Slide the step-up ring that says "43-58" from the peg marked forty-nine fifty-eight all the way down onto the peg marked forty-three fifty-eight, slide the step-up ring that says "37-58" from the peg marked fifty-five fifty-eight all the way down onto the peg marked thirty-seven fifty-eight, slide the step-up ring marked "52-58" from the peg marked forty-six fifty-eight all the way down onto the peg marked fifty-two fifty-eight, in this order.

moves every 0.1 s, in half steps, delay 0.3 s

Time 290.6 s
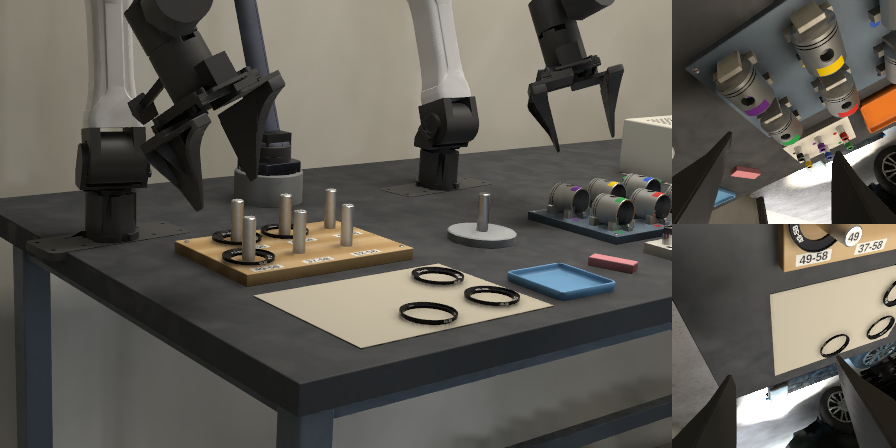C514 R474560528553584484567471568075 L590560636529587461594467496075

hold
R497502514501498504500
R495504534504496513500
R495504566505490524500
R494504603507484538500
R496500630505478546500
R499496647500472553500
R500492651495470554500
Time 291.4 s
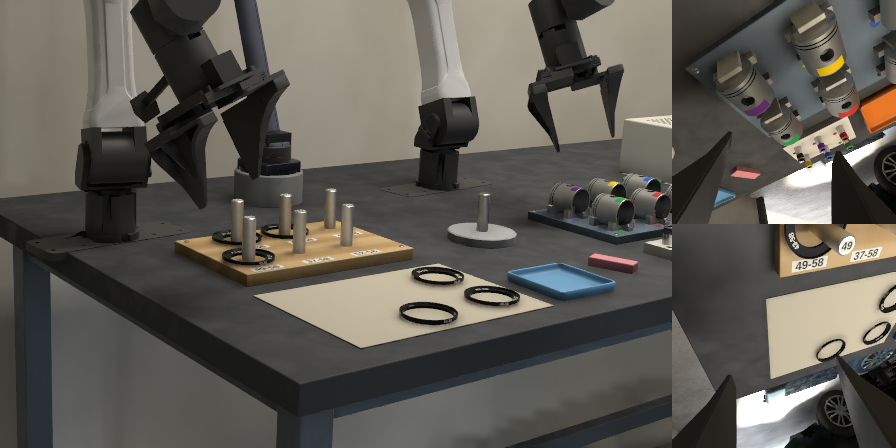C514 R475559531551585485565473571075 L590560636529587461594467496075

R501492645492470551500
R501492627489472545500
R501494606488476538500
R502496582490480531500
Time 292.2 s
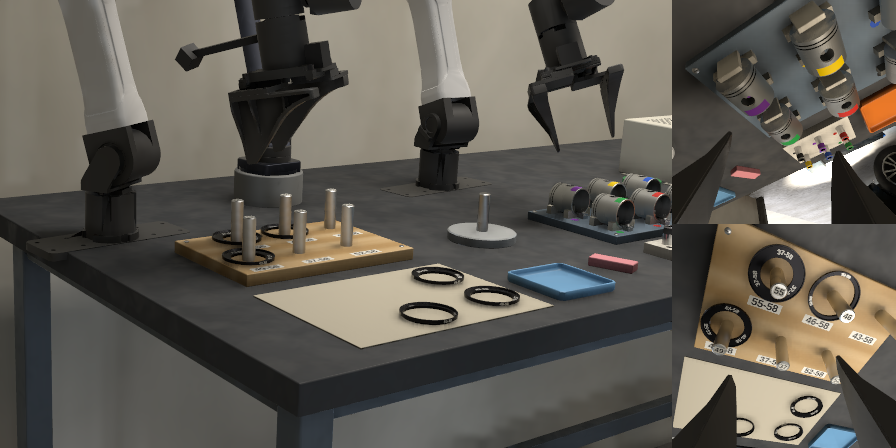C514 R482557571521598495537497593075 L590560635529587461594467496075

hold
R497500495498500502500
R506504483496490489500
R515512466495478474500
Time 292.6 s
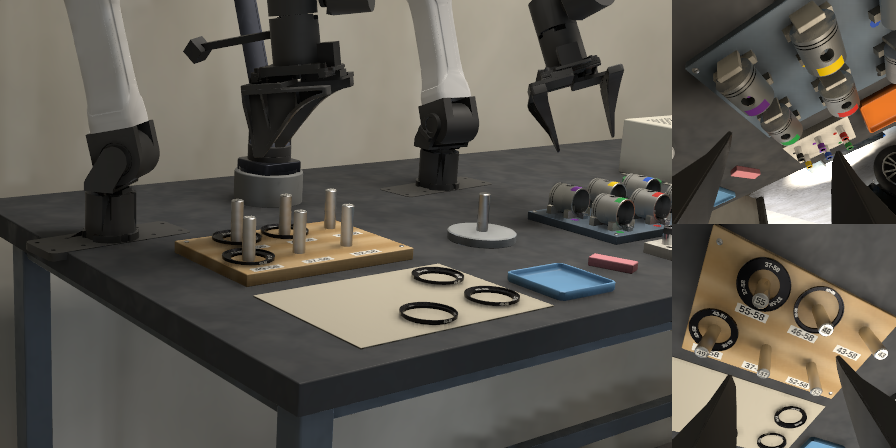C514 R483557576516599494533500594075 L590560636529587461594467496075

R521520437491462455500
R526526411486448438500
R528530393482442429500
R524534389480442429500
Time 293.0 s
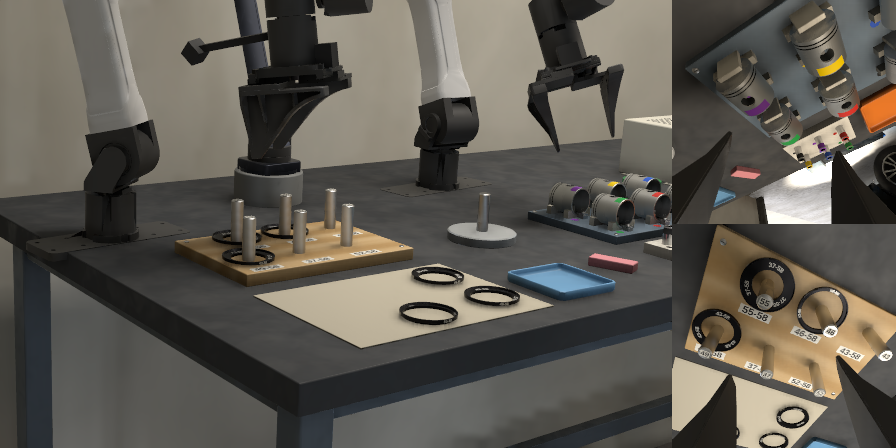C514 R482557574518598493532500595075 L590560636529587461594467496075

R523544407482456445500
R517552434487472465500
R515550464494486480500
R509542484498494491500
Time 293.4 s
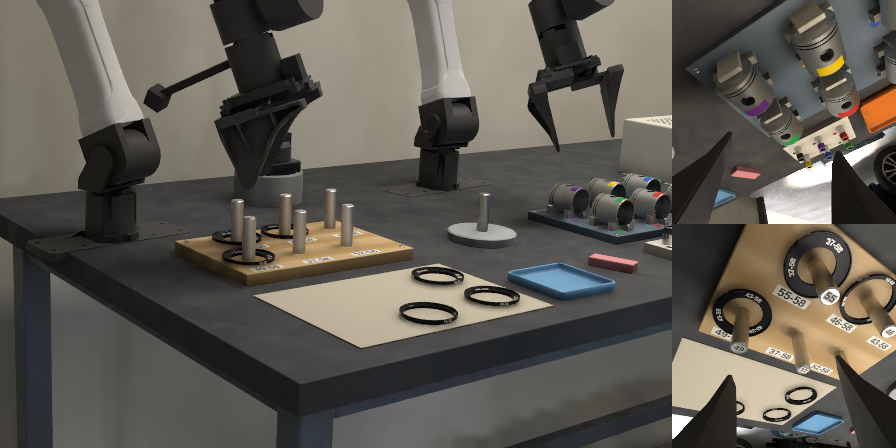C514 R479564561542591493519498598075 L590560636529587461594467496075

R510524492
R509510494
hold
hold
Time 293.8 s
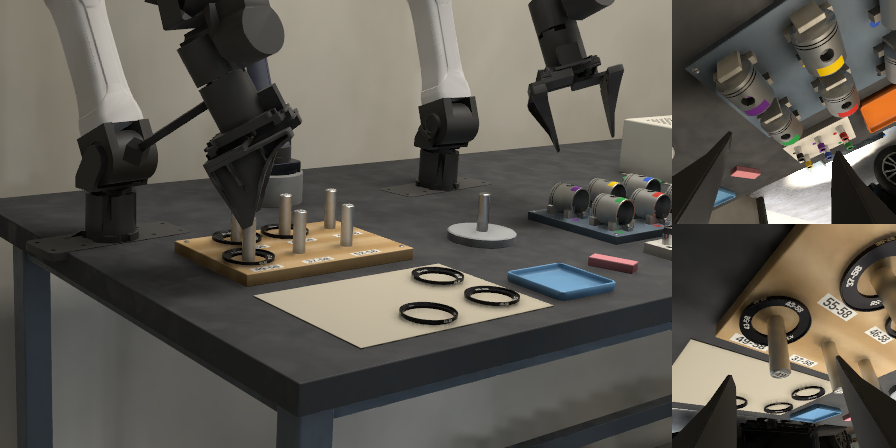C514 R479572553552585495510499599075 L590560635529587461594467496075

R509512496499498496500
R509524494499498496500
R509536494
R510538492497498493500
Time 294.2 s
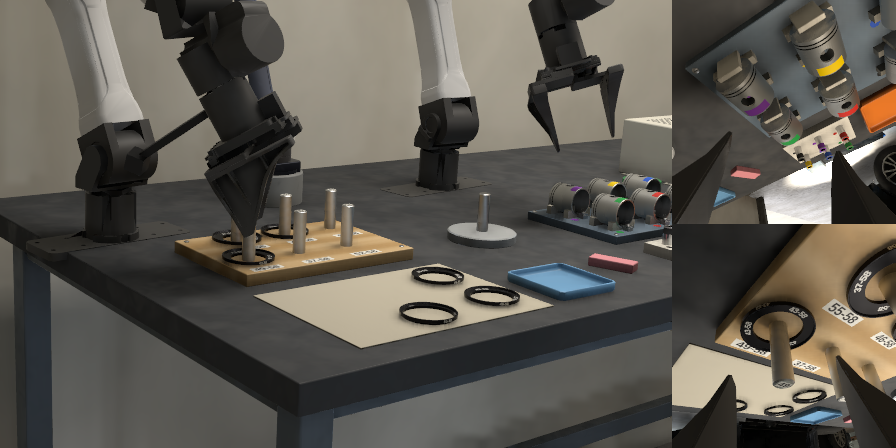C514 R479574553553585495510500599075 L590560636529587461594467496075

R509534494497498493500
R509526494497498493500
R511514494
hold
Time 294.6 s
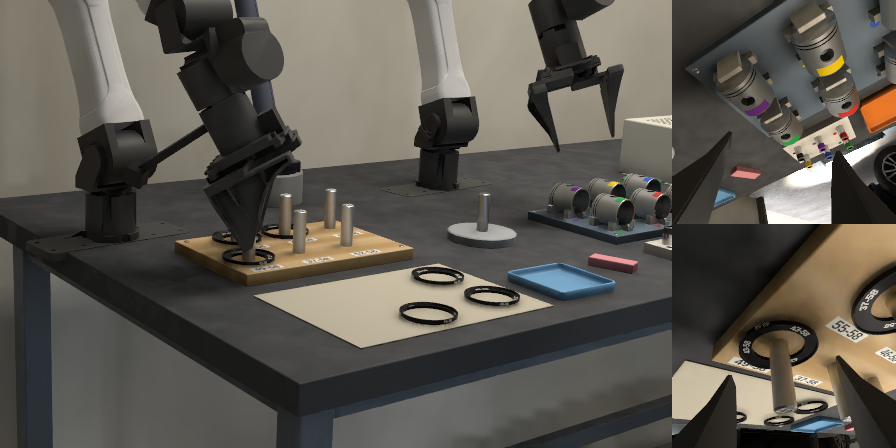C514 R479579553552585496511499599075 L590560636529587461594467496075

R509500496499498496500
hold
hold
R506500499498498498480
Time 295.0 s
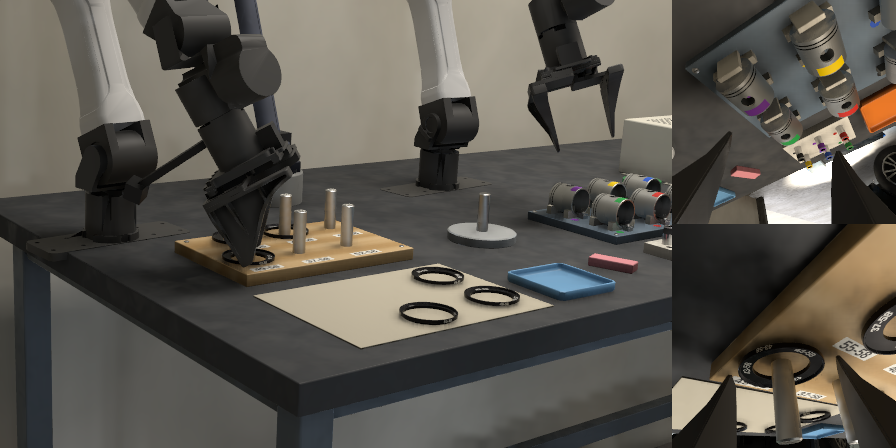C514 R479582553553585495511499599075 L590560636529587461594467496075

hold
hold
R505498497498500498493
R502496498500500498500
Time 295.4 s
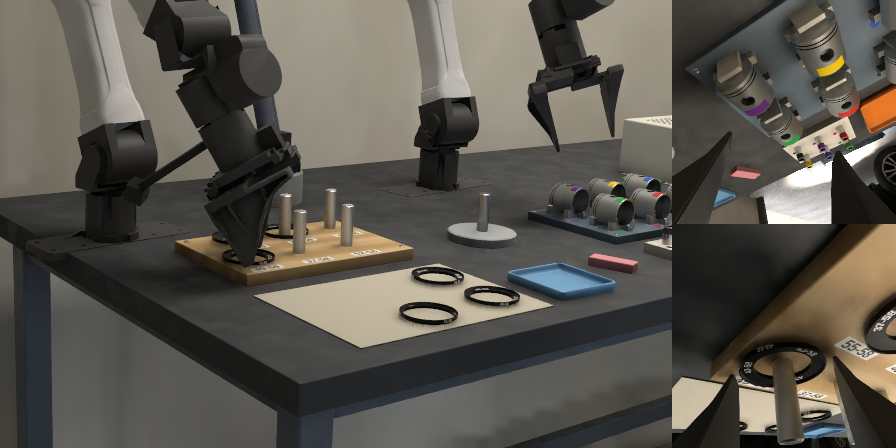C514 R479582553553585495511499599059 L590560636529587461594467496075

R497486504502498500504
R492472511505498503500
R489454516505498505500
R485442522507498505500
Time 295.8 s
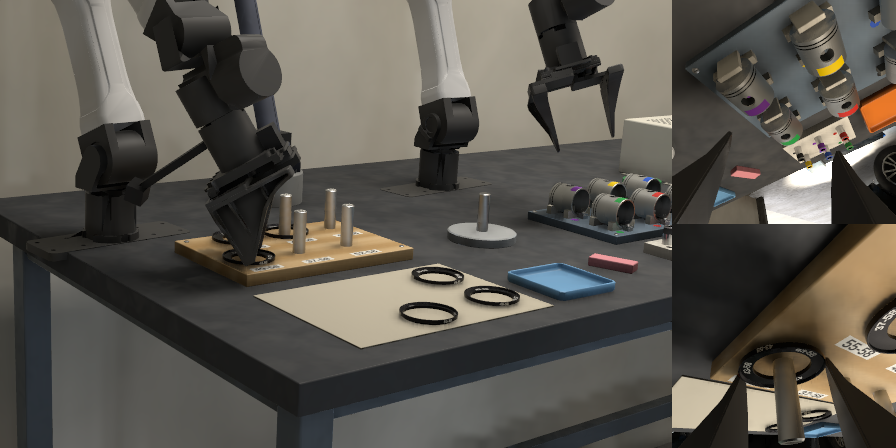C514 R480582553553585495510499599059 L590560636529587461594467496075

R485432522509500508500
R489430524509502508500
R504440540507502507500
R520458561505504505500
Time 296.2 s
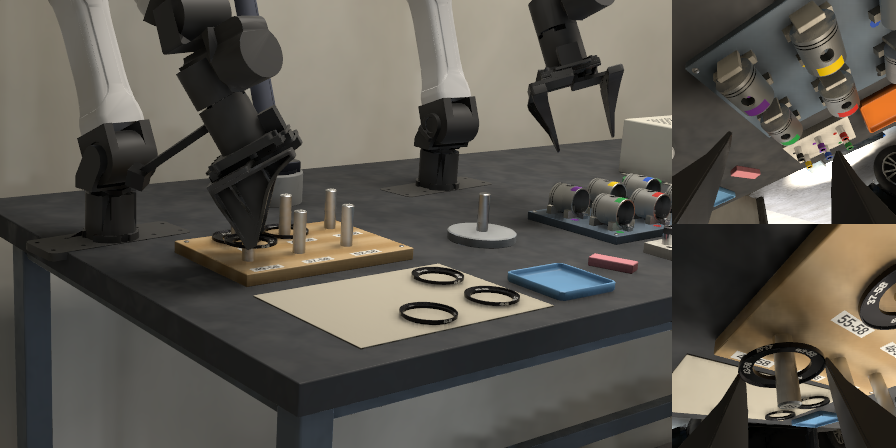C514 R480576552554584495510500599059 L590560636529587461594467496075

R542478584504502503500
R560488600502500498500
R572492610503498496500
R579490614501496494500
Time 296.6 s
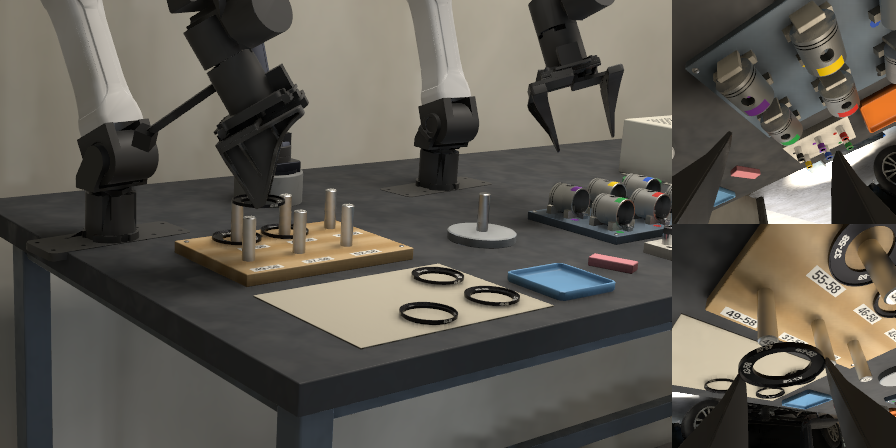C514 R483566556554584497507499600059 L590560636529587461594467496075

R581490612501494494500
R578490610502492492500
R570494598501492494500
R558498585501492494500
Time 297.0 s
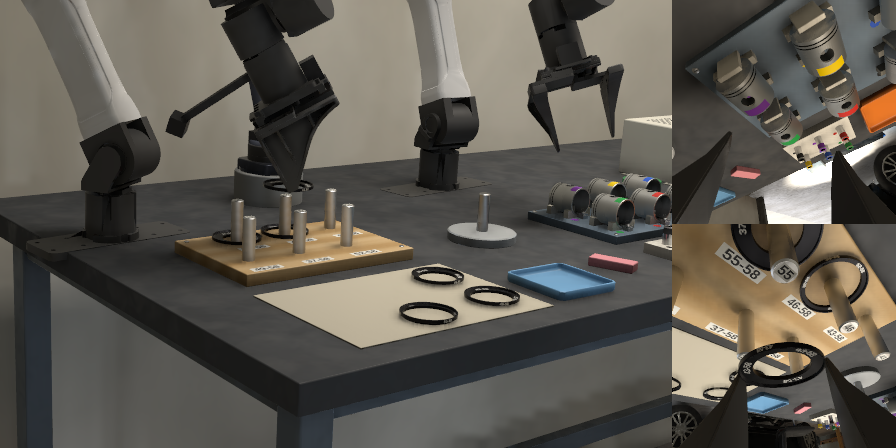C514 R491565575553585504497497600059 L590560635529587461594467496075

R543508562501494496500
R527516538500498498500
R517514518500500498500
hold
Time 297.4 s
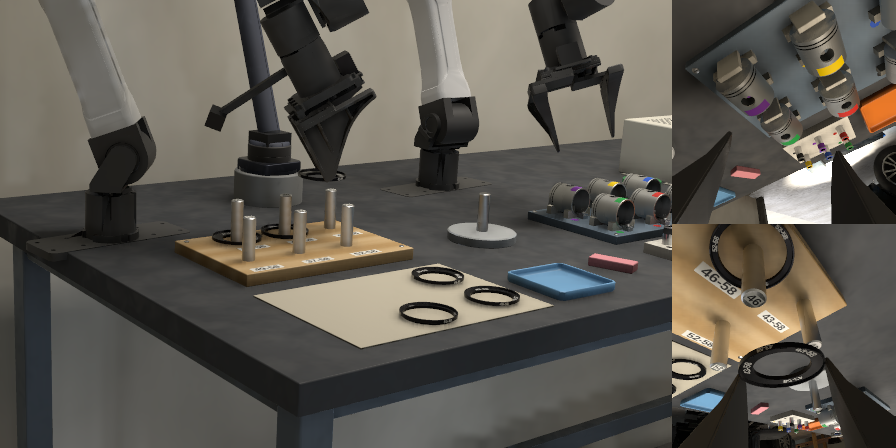C514 R501565593553584510487496599059 L590560636529587461594467496075

hold
hold
R505512503501502494500
R507524507502502492500
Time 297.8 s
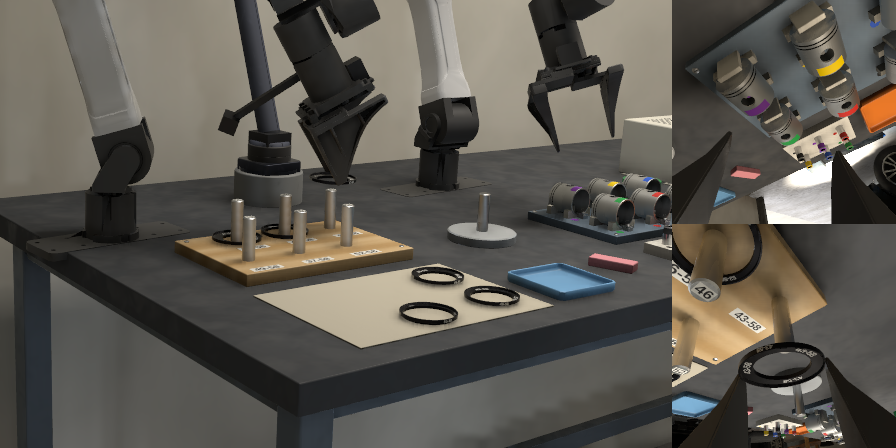C514 R503567597552585511485496599059 L590560636529587461594467496075

R509542508
R515552507502502490500
R518556504
R518554502502502490500
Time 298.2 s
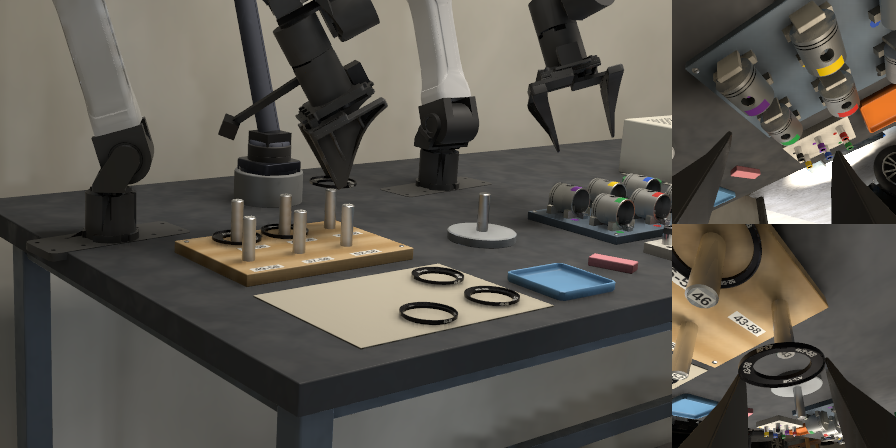C514 R503568597552584512485496599059 L590560636529587461594467496075

R516542499502500492500
R514528501
R512516500501500494500
hold
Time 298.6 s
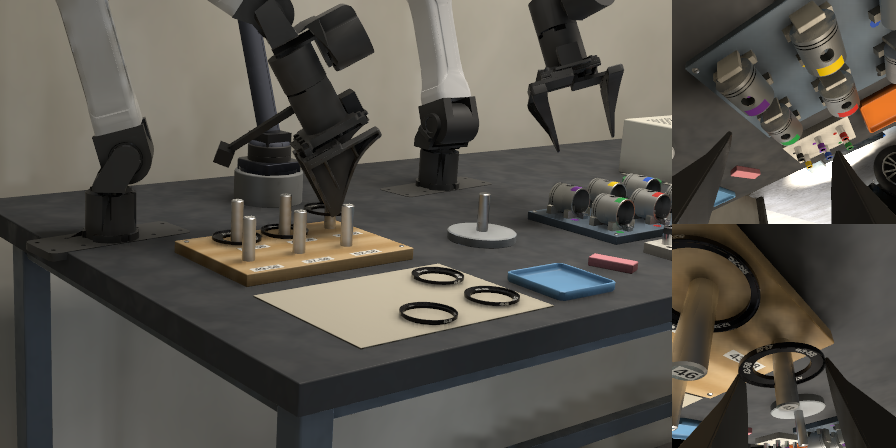C514 R502578598552585512485495599059 L590560636529587461594467496075

hold
hold
R506498501500500498516
R504498501
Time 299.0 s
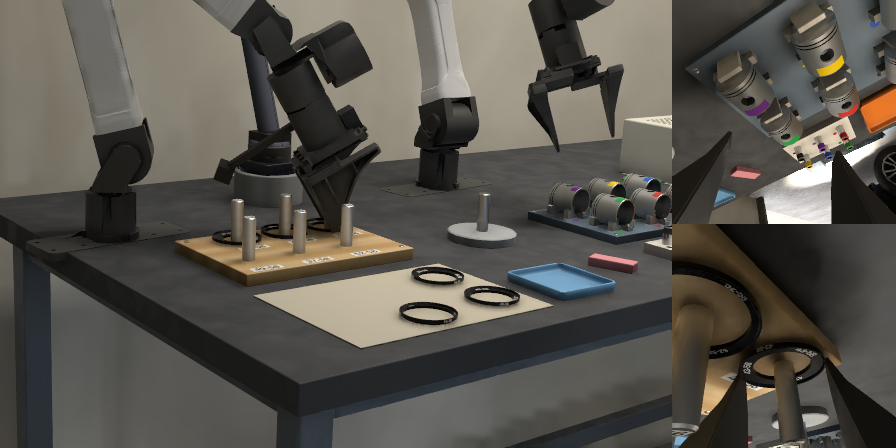C514 R502582598553584512485495599059 L590560636529587461594467496075

hold
R503496496
R495486495498500502500
R487472493497502505500
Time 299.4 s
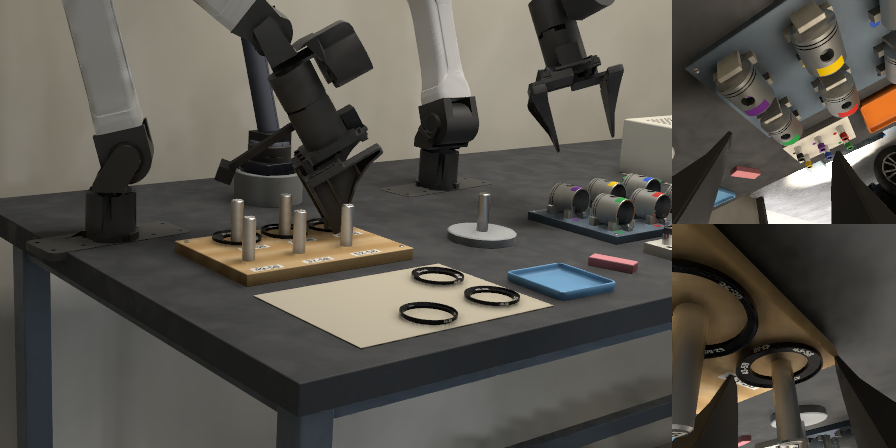C514 R503582598553584513485494599075 L590560636529587461594467496075

R483454493496500507500
R477442493496500509500
R471436492496496511500
R462436488496490511500
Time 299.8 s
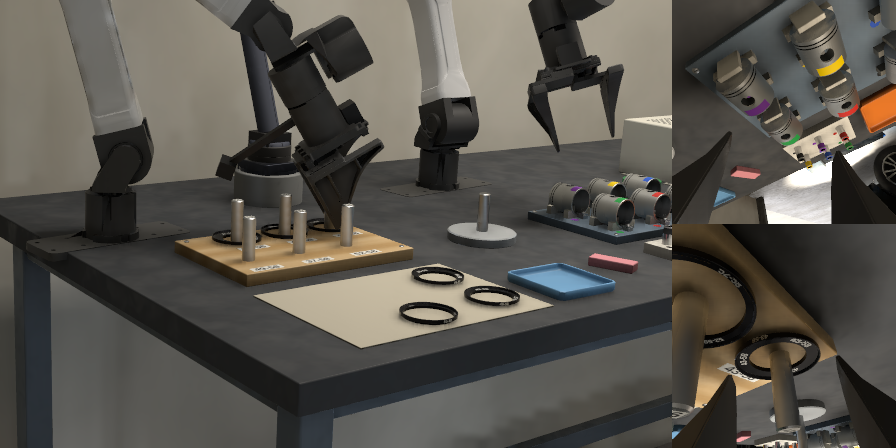C514 R503579598554583513485494599075 L590560636529587461594467496075

R436452473495478513500
R405474456495466513500
R376494438498454512500
R361506429498446510500
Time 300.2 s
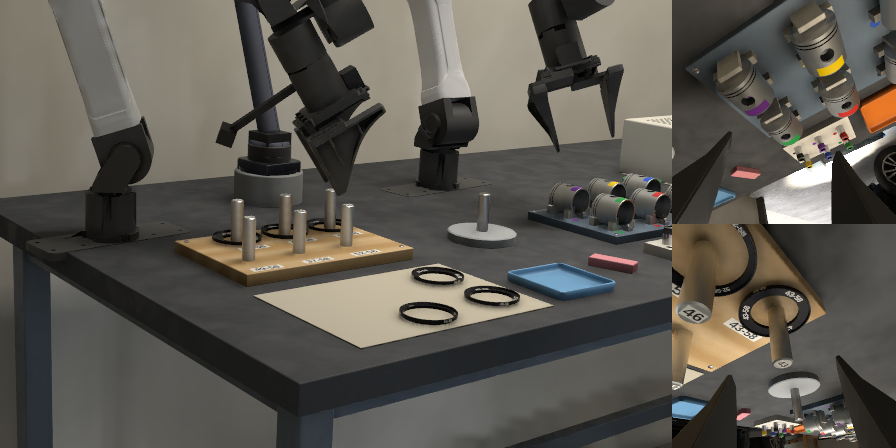C514 R502568597555583513484495599075 L590560635529587461594467496075

R363512430498444508500
R378516437497446504500
R410528449496456499500
R444542462495468495500
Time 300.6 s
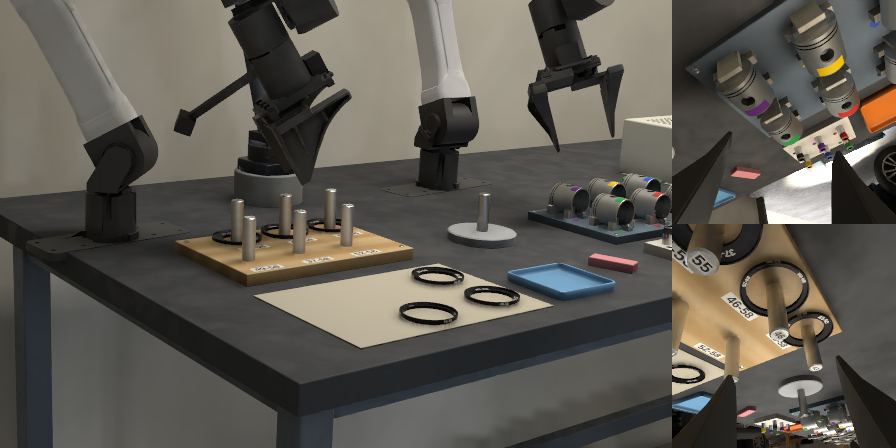C514 R488565585552584516474498596075 L590560636529587461594467496075

R473546480497480495500
R494540491499490494500
R505524493
R513510495497498493500
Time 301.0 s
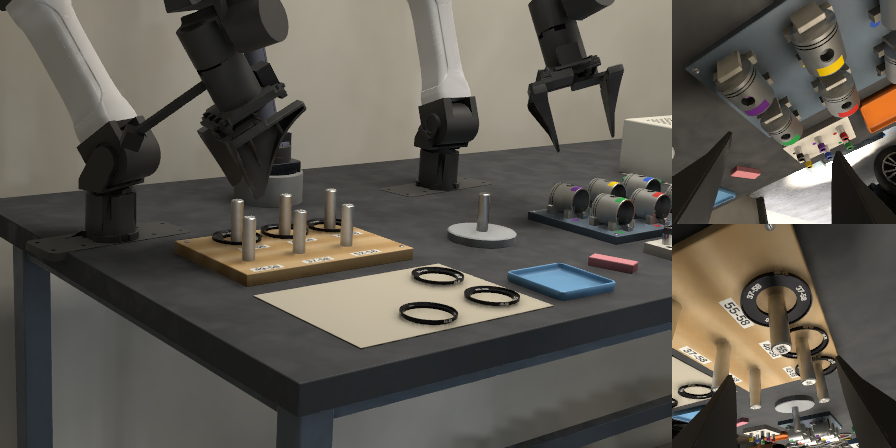C514 R475569575548585521461500592075 L590560636529587461594467496075

R513502496497498493500
hold
R507502497
R507512497
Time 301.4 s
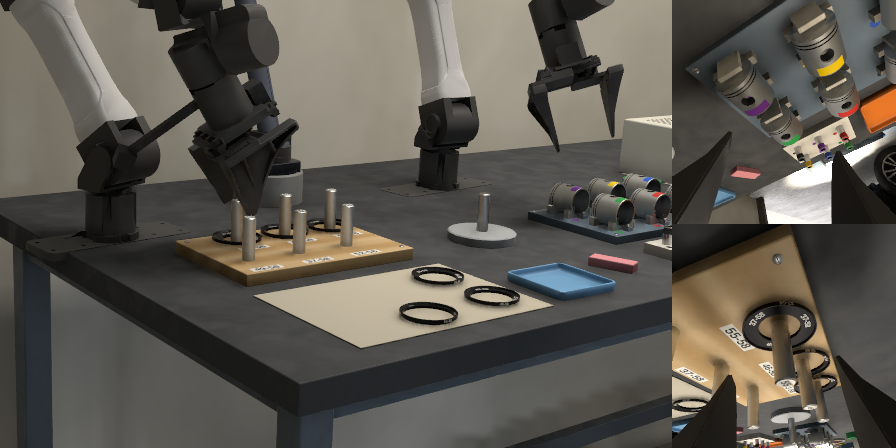C514 R474573575548585522459500591075 L590560636529587461594467496075

R508526500500502498500
R508536500
R508542500500504498500
R509536498500504498500
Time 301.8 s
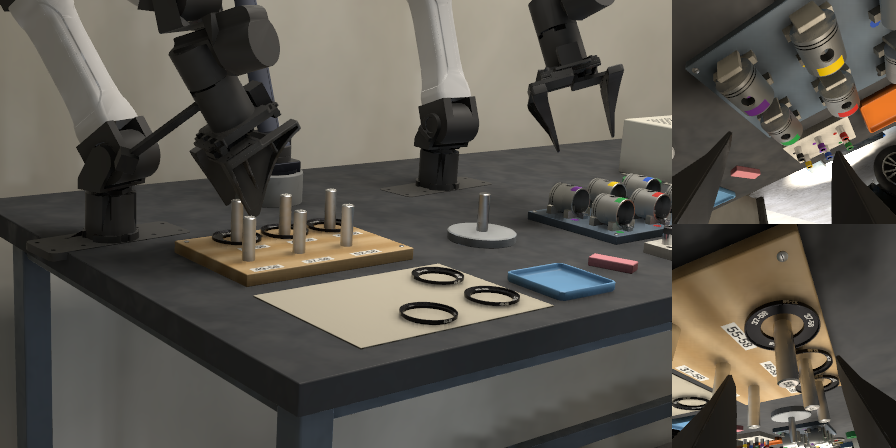C514 R474574574549585522459501591075 L590560636529587461594467496075

R509528498500504498500
R509516496
hold
hold
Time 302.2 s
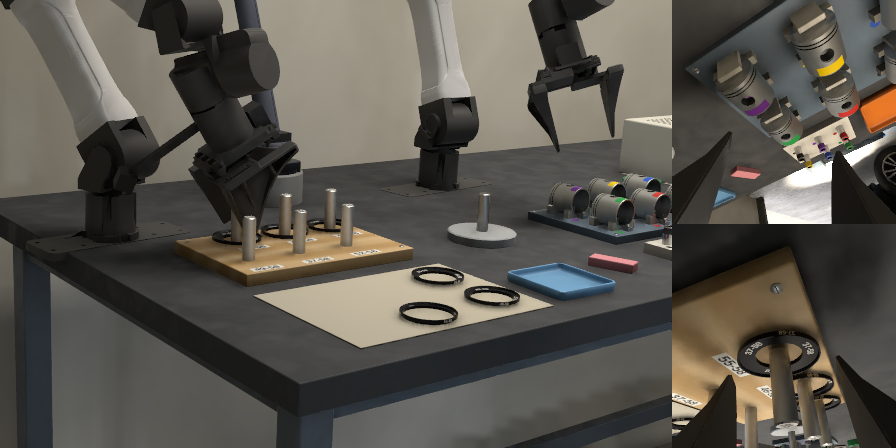C514 R474581575547585523459498591075 L590560636529587461594467496075

hold
R505500497500502500480
R502500498500502500500
R502500498
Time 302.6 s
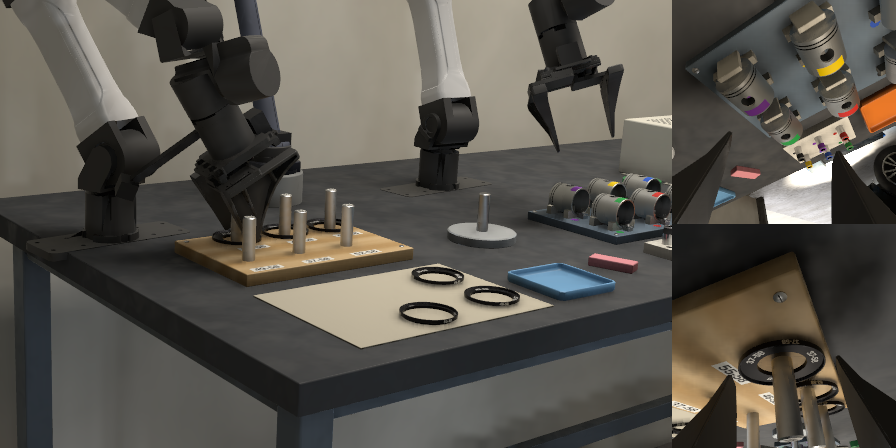C514 R474582575548585522460499591075 L590560636529587461594467496075

R503500496498502498493
R502498498500502500500
R497486504502502502500
R490470508503502505500
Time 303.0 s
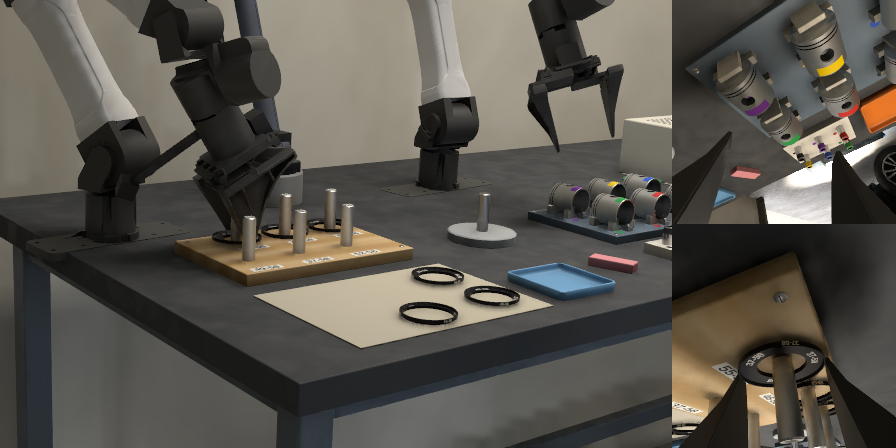C514 R474582575548585522460499592059 L590560636529587461594467496075

R486454509505502507500
R482444511
R482438511504504509500
R489434506505506507500
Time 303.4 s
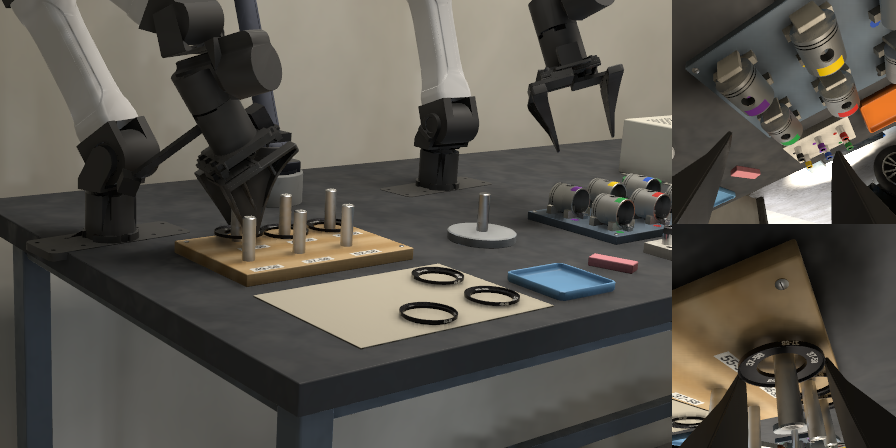C514 R475579575549584522460500592059 L590560636529587461594467496075

R514440491501514504500
R545450470498524500500
R577466454498534498500
R600478440497542495500
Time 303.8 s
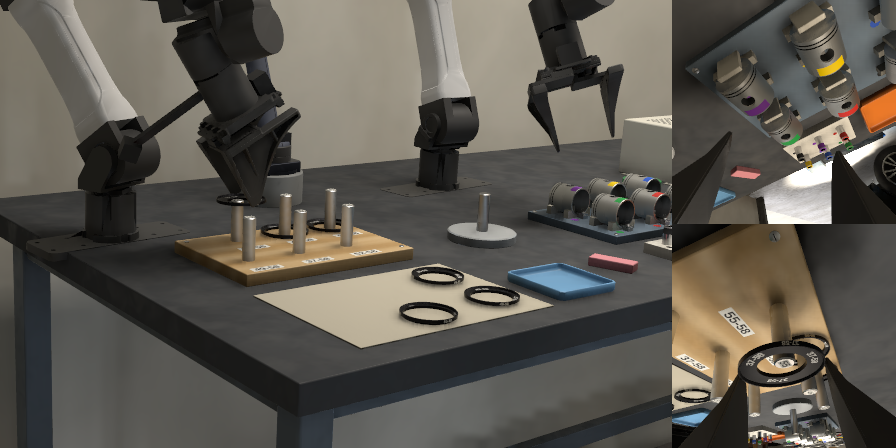C514 R476568575549584522461499592059 L590560636529587461594467496075

R604490439497542493500
R595498446497538493500
R567508460497528495500
R540516473498518498500
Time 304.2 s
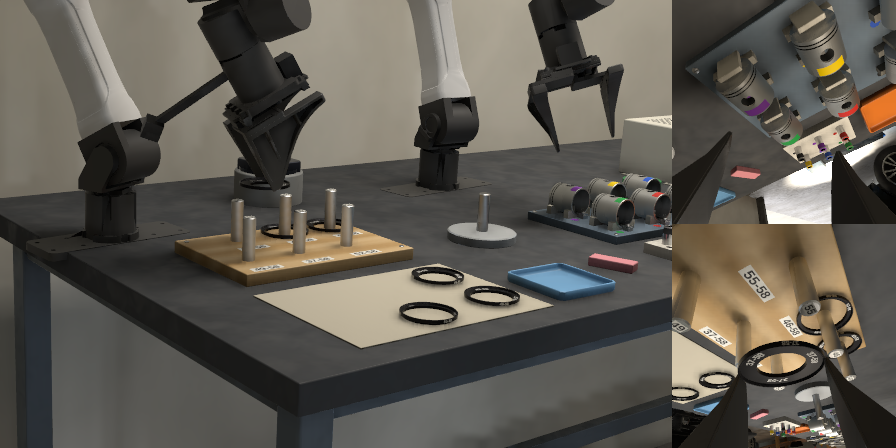C514 R485565570550585516472498596059 L590560636529587461594467496075

R522514484
R510510490
hold
hold
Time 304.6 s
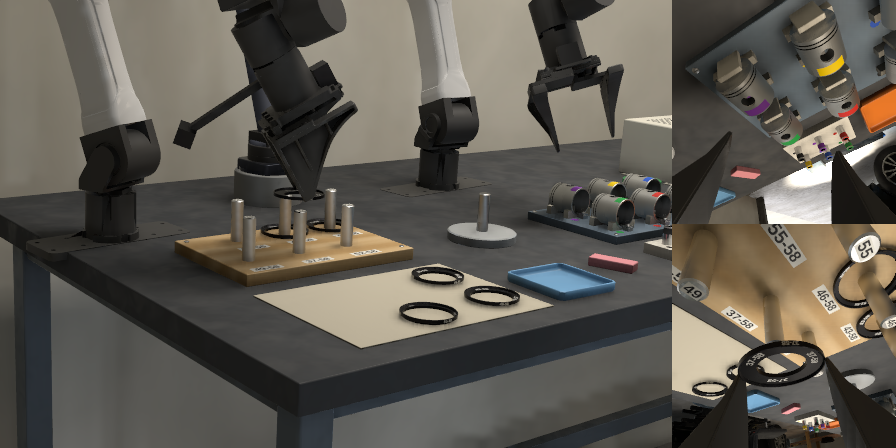C514 R494566565552585510484498599059 L590560636529587461594467496075

R509514494
R512528492497502495500
R512548490
R512558490495502493500
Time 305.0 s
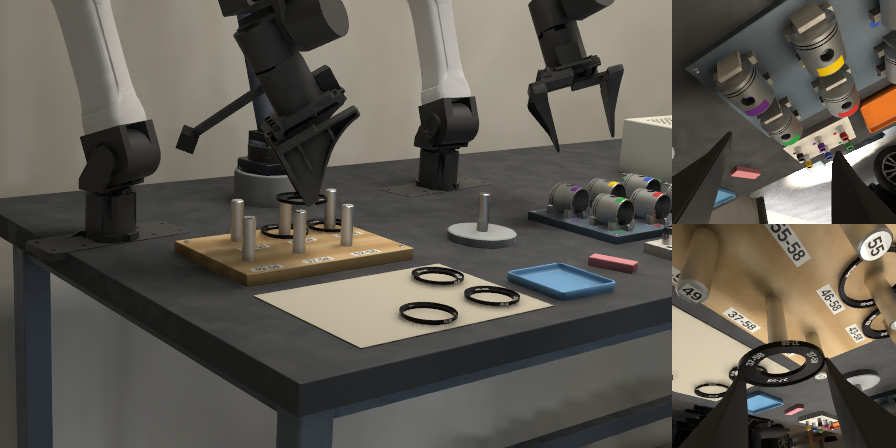C514 R494567565553585510485498599059 L590560636529587461594467496075

R515558489
R515552489495500493500
R513540488495500495500
R510530492
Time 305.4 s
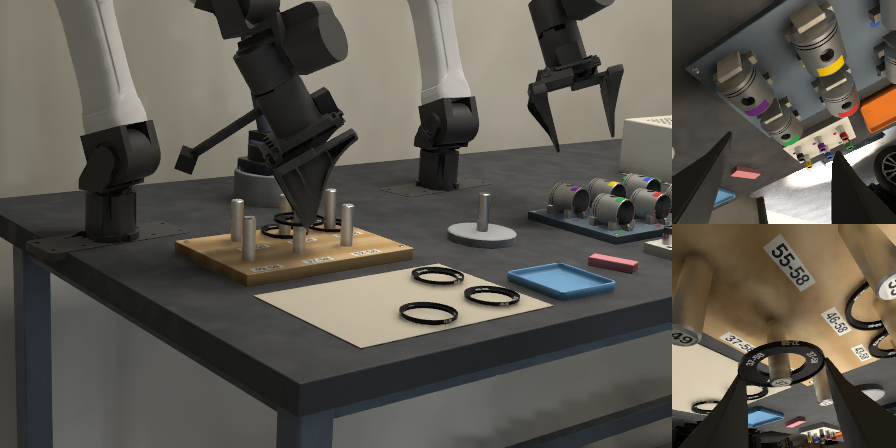C514 R494575565552585510485497599059 L590560636529587461594467496075

R507518493
R507508493496500497500
hold
hold
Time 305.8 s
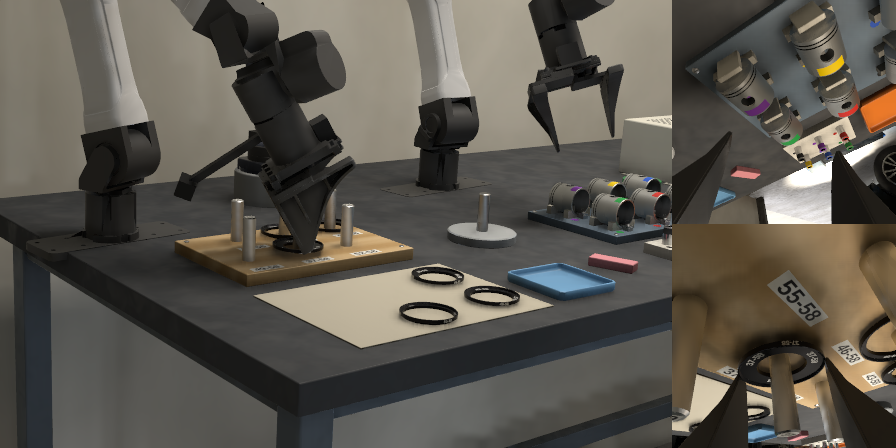C514 R494582565552585510485498599059 L590560636529587461594467496075

R505500493496500497516
hold
R503498495
R501494496498500500500
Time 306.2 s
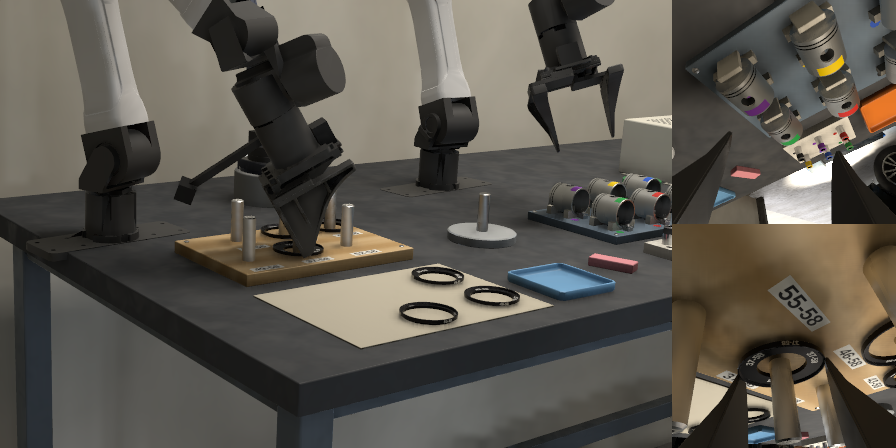C514 R494582565552585510485498599059 L590560636529587461594467496075

R494484501499500504500
R487470505501500506500
R480454508502500509500
R476444509504500511500
R475436513
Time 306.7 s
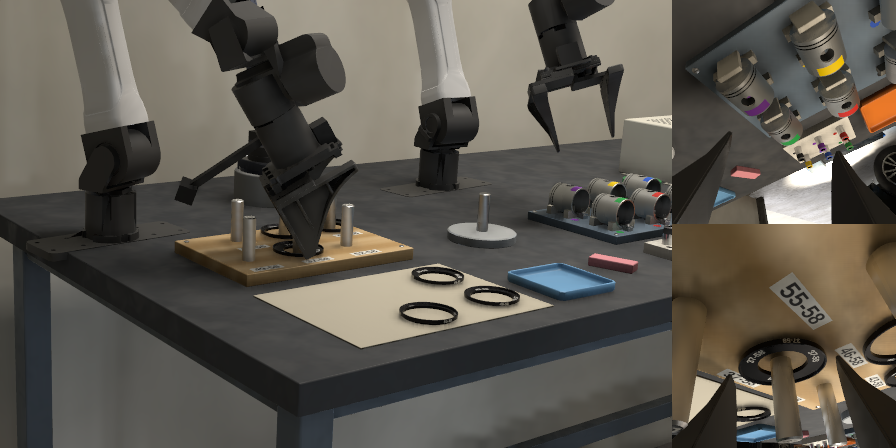C514 R494582565553584509485498599075 L590560636529587461594467496075

R473434521504496511500
R468448547504488511500
R460468576502480509500
R458488600502470509500
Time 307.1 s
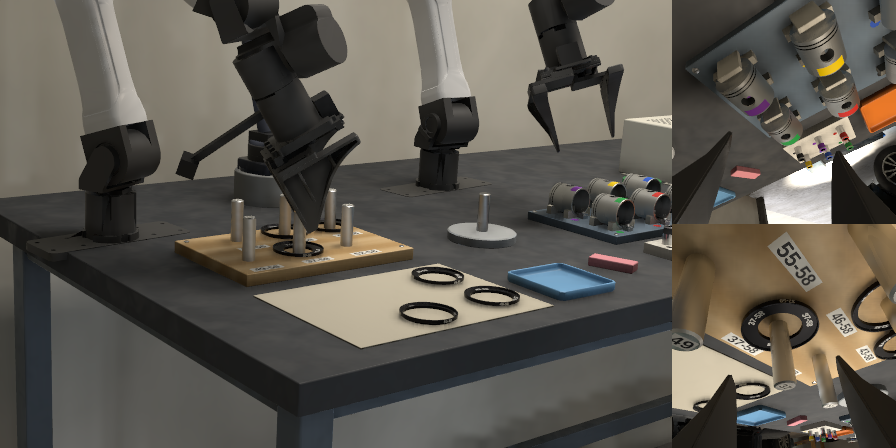C514 R495573565553584509485499599075 L590560636529587461594467496075

R460504608501468504500
R476524591500472500500
R490538561499480496500
R500544531499490496500
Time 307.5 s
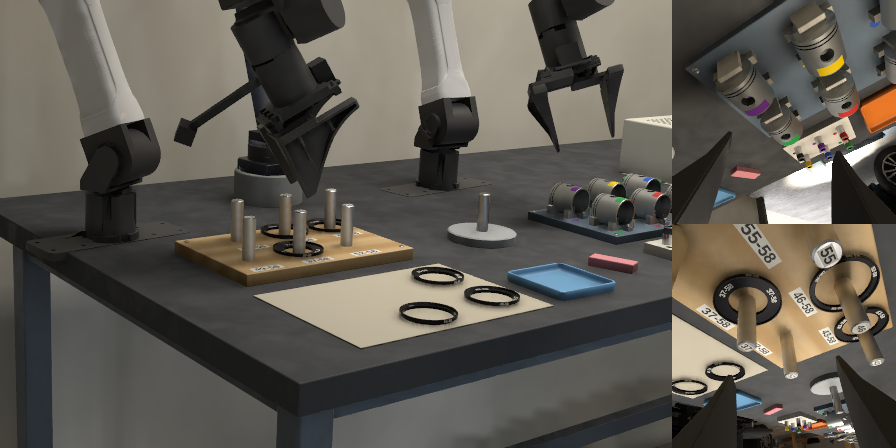C514 R492565574552584515475498597075 L590560636529587461594467496075

R510538510497496495500
R514522501
hold
hold
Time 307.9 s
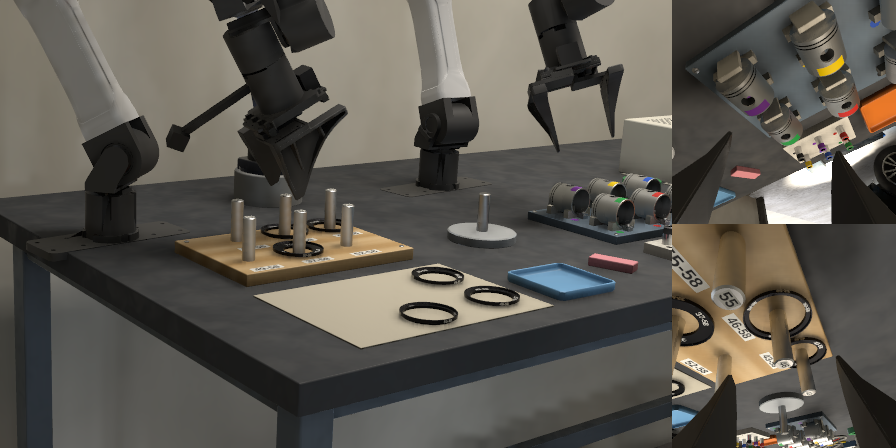C514 R487570586547585523461497592075 L590560636529587461594467496075

hold
R511512498499502496500
R513526498501502496500
R513538498501502494500
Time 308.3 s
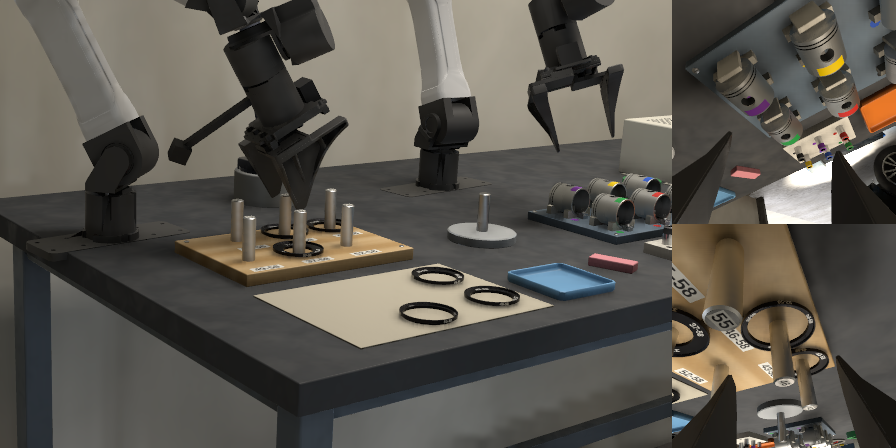C514 R488573587548585523460498592075 L590560636529587461594467496075

R513542498
R512536500501500494500
R512526500
R512514500
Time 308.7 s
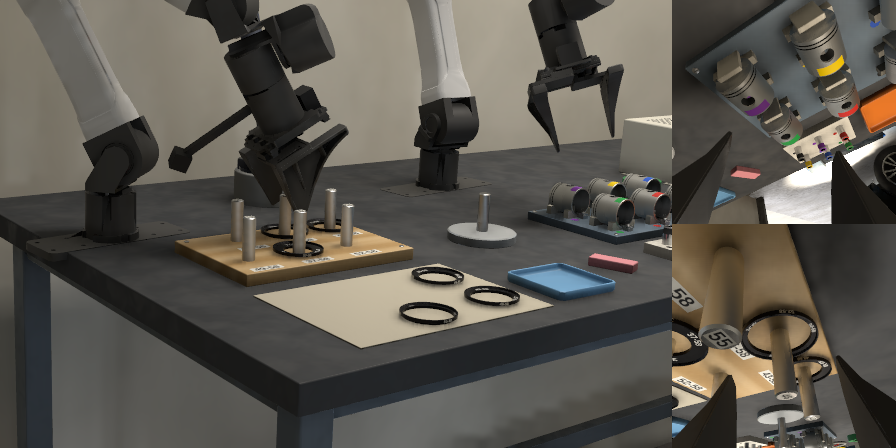C514 R488576587548585523460498592075 L590560636529587461594467496075

hold
hold
hold
R506500501502500498480
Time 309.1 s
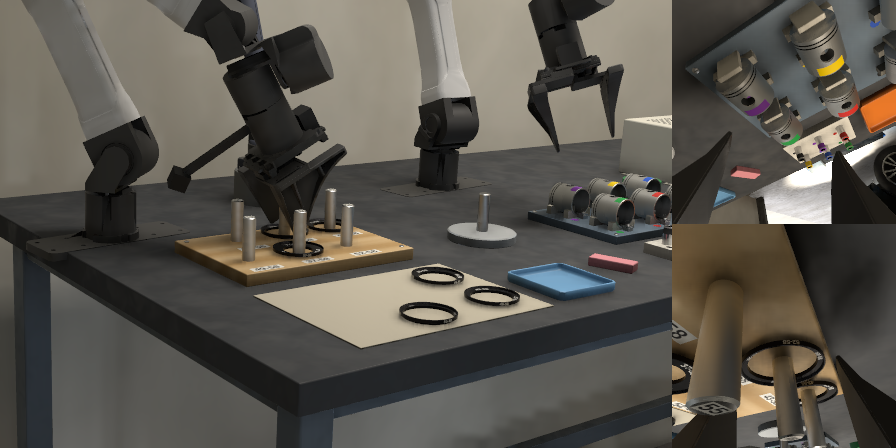C514 R488582586548585523460498592075 L590560636529587461594467496075

hold
hold
hold
hold
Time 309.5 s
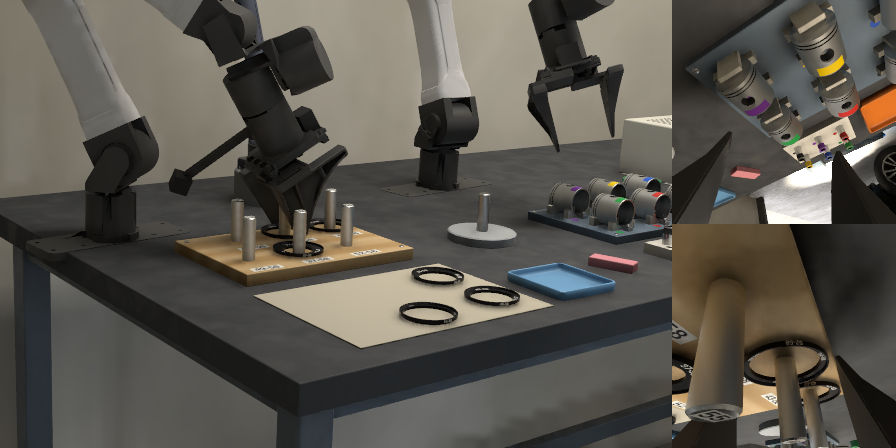C514 R489582586549584522460498592075 L590560636529587461594467496075

R504498503500498498493
R502496502
R495486503502500502500
R487474502501502506504
